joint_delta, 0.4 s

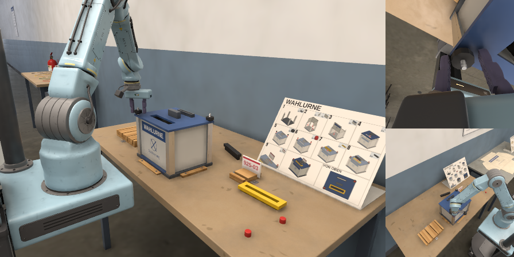R joints -36 29 10 113 -20 44 -3, 393 318 1010, 1 0 -100, 68 -73 1, 40. Torso joints 588. Camera -97 -738 1297, 58 76 -31, 80 -60 1

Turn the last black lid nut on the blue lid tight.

R619500641530392499058500
